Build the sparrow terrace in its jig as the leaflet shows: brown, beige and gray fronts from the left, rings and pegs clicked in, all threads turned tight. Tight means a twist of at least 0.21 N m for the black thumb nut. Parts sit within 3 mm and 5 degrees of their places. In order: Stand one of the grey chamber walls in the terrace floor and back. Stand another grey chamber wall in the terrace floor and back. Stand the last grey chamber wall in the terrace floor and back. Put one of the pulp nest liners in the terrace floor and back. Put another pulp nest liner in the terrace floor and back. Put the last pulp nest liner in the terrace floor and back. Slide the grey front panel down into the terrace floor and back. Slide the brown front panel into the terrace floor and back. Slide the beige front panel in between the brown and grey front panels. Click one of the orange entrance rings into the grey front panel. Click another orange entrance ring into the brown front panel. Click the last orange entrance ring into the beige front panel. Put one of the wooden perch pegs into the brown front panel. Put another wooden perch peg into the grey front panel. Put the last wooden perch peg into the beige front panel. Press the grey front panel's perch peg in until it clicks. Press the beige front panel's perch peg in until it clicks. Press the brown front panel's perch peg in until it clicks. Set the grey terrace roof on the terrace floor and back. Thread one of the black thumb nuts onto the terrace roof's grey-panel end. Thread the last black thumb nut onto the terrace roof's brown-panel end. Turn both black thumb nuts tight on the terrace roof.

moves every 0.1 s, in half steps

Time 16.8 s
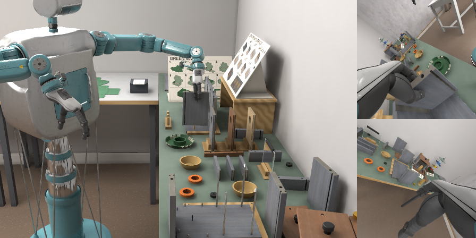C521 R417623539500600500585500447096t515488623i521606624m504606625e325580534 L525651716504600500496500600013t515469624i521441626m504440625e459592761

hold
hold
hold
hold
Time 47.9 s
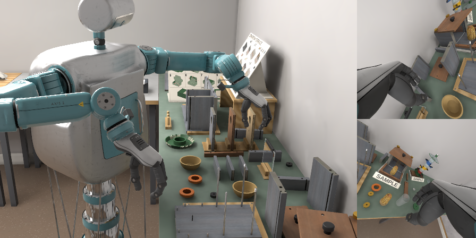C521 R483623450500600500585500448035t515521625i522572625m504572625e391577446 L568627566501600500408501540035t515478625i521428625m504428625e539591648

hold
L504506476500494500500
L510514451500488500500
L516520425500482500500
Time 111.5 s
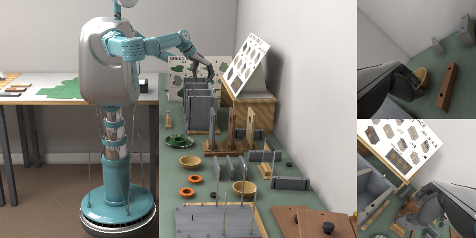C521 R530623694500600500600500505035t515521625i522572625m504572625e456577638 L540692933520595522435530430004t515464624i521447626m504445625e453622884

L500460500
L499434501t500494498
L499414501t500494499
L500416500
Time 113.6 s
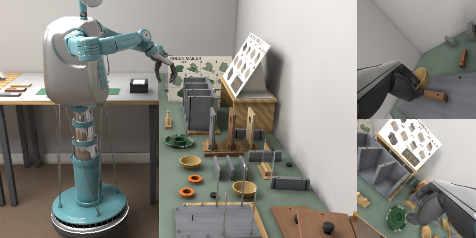C521 R485622692500600500600500505035t515521625i522572625m504572625e412577636 L495669931520595522436530430003t515464624i521447625m504445625e401611891

hold
hold
hold
hold
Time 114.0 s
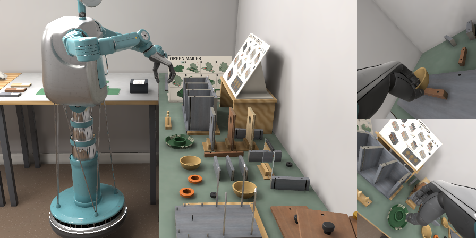C521 R484623692500600500600500505035t515521625i522572625m504572625e410577636 L495670931520595522435530430003t515464624i521447625m504445625e399611891

hold
hold
hold
hold
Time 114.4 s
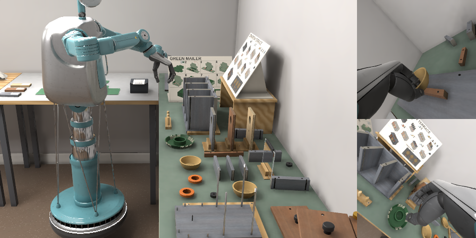C521 R484623692500600500600500505035t515521625i522572625m504572625e410577636 L494670931520595522435530430003t515464624i521447625m504445625e399611891

hold
L497476486500502500500
L497452472500504500500
L496428459500506500500
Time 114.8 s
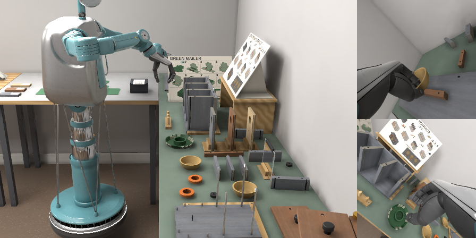C521 R484623692500600500600500505035t515521625i522572625m504572625e410577636 L494665929520595522435530431003t515464624i521447625m504445625e397608893

L494416449500508500500
L494408446500510500500
L494408446499510501500
L494406446499508501500
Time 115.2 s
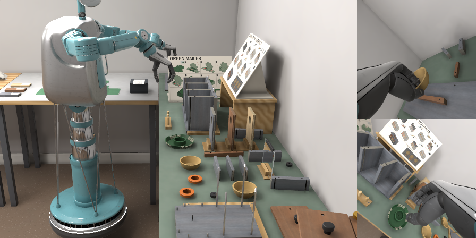C521 R484623692500600500600500505035t515521625i522572625m504572625e410577636 L493647918521595521430530435003t515464624i521447625m504445625e392600897

L494406446500508500500
L494408446500510500500
L493410445499510501500
L493410442499510501500
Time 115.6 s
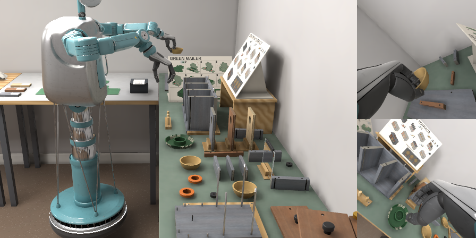C521 R484623692500600500600500505035t515521625i522572625m504572625e410577636 L491627906523595520426530440003t515464624i521447625m504445625e391595898

L494414435500510500500
L493430422499512499500
L492446412499514499500e517490497
L490468402499516501500
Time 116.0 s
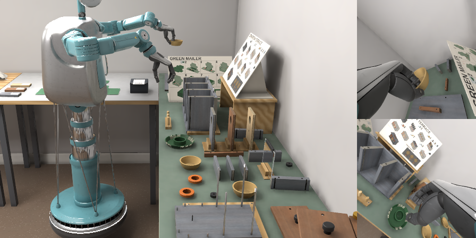C521 R484623692500600500600500505035t515521625i522572625m504572625e410577636 L490613893525595518422530445003t515464624i521447625m504445625e393593898

L490484397499516501500
L490496394500518500500
L490500394500518500500
L487502394499518501500
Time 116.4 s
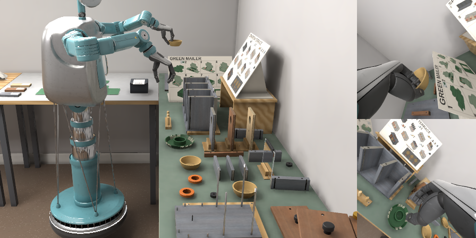C521 R484623692500600500600500505035t515521625i522572625m504572625e410577636 L488610868527595514415530456003t515464624i521447625m504445625e400595895

L487500394499516501500
L490500394500516500500
L490500394500518500500
L490506394500518500500e559514460
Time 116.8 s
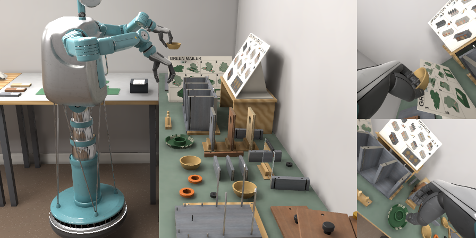C521 R484623692500600500600500505035t515521625i522572625m504572625e410577636 L485610845528595511410530467003t515464624i521447625m504445625e412600889

L489512395500518500500
L489530401499516501500
L492550409499514501500
L493570422499512501500
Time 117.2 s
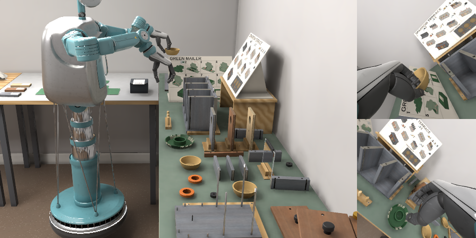C521 R484623692500600500600500505035t515521625i522572625m504572625e410577636 L483616824529596507407530478003t515464624i521447625m504445625e423605879

L493582434500512500500
L493590442500510500500
L493592445500510500500e497544477
L494592446499510499500
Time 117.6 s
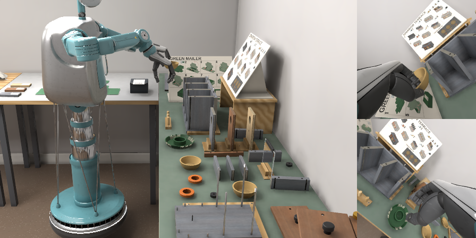C521 R484623692500600500600500505035t515521625i522572625m504572625e410577636 L482634811529596505406529485003t515464624i521447625m504445625e424615873

L494592446499510499500
L494594446499508501500
L494592446499508501500e496544467
L496590448500508500500e496540467
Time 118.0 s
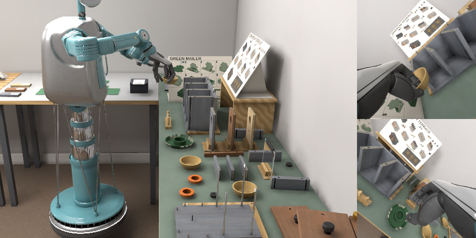C521 R484623692500600500600500505035t515521625i522572625m504572625e410577636 L481654800529596503405529490003t515464624i521447625m504445625e423625866

L494586452500508500500e493538467
L494570460500508500500e492530472
L496550470499506499500e494522480
L497526483e497512489
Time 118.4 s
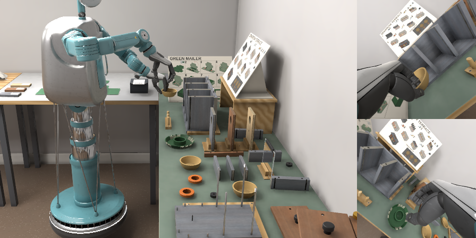C521 R484623692500600500600500505035t515521625i522572625m504572625e410577636 L480668791530596501405530495003t515464624i521447625m504445625e422632860

hold
L500500500
hold
hold
hold
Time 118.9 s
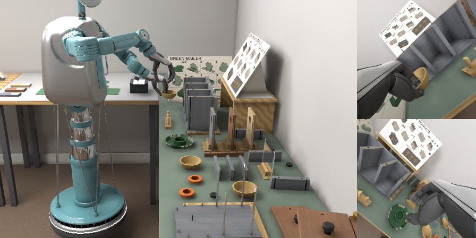C521 R484623692500600500600500505035t515521625i522572625m504572625e410577636 L479670790530595501405530496003t515464624i521447625m504445625e421632860

L528506500
L558512502501500499500
L585518503
L598524504500498497500e528488472
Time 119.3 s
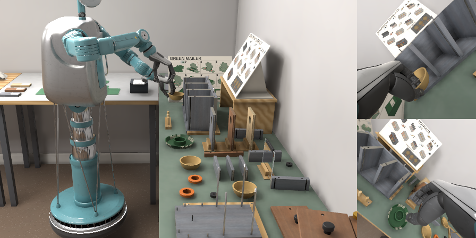C521 R484623692500600500600500505035t515521625i522572625m504572625e410577636 L490672791530595502405530496003t515464624i521447625m504445625e424631857

L603532504e531488463
L602538506500500497500e530490459
L596540506
L586540504
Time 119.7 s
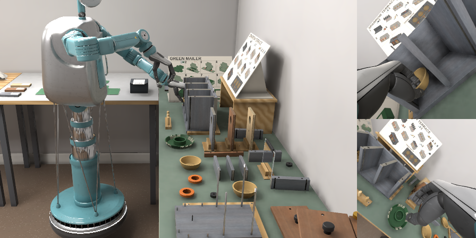C521 R484623692500600500600500505035t515521625i522572625m504572625e410577636 L513681792531595502405531495003t515464624i521447625m504445625e430629849

L559542503
L533538501
L513524501
hold
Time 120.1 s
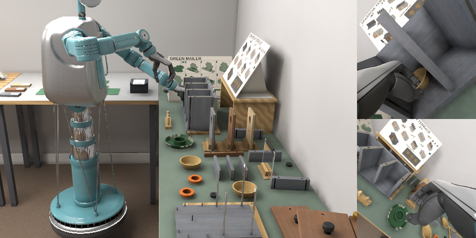C521 R484623692500600500600500505035t515521625i522572625m504572625e410577636 L520687792531595502405531495003t515464624i521447625m504445625e432630841

hold
hold
L497506497
L497510494
hold
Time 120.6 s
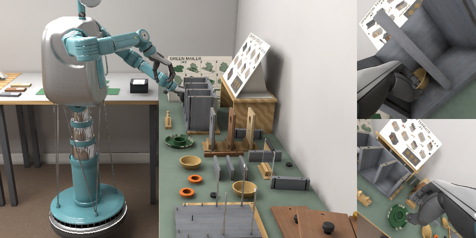C521 R484623692500600500600500505035t515521625i522572625m504572625e410577636 L519689791532595502405532495003t515464624i521447625m504445625e432631841

hold
hold
Lt500497499i500502500m500501500
Lt501500500i500501500m500501500
Lt500501500i500499500m500499500
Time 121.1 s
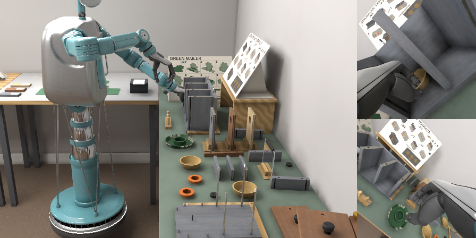C521 R484623692500600500600500505035t515521625i522572625m504572625e410577636 L519689791532595502405532495004t515464624i521446626m504445626e432631841

Lt500502500i500498500m500498500
Lt500502500i500497500m500497500
Lt500503500i500497500m500497500
Lt500507500i500491500m500492500
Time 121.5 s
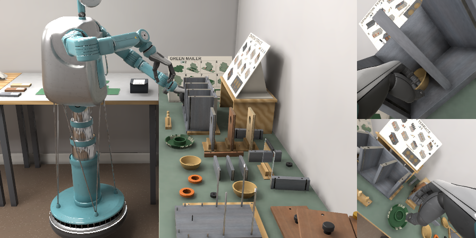C521 R484623692500600500600500505035t515521625i522572625m504572625e410577636 L519689791532595502405532495009t515467625i521444626m504442626e432631841

Lt500505500i500491500
hold
hold
hold
